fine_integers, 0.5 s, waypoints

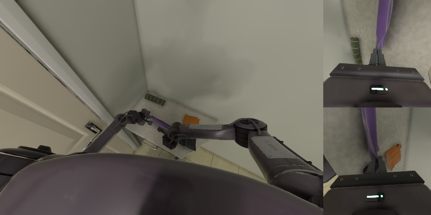R 398 -42 889, 55 -16 -82, 75 -34 57, 8. L 494 162 889, 49 -29 -82, -74 35 -57, 2. Base. Head 9 57. Camera 124 12 1630, 53 8 -84, 15 -99 0
39808,-4194,88940,21912,14443,5405,830,49419,16244,88888,-14585,23408,-7633,197,0,0,0,1524,9982

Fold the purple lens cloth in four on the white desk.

35831,-2252,85289,21918,14448,5391,475,45400,18152,85143,-14584,23408,-7635,0,0,1,0,1530,9976
